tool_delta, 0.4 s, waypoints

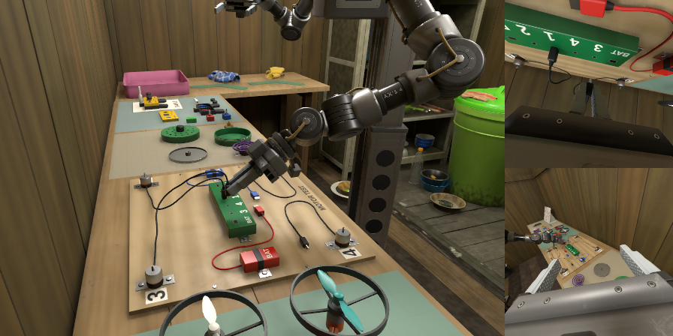R -74 8 1395, -31 25 -92, -95 -7 30, 110. L -45 357 682, -78 58 -24, 29 -1 -96, 12. Base. Camera 449, 0 41 91, 100 0 0

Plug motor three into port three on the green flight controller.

R500501501500500500500 L528499512499500499488 B500500499
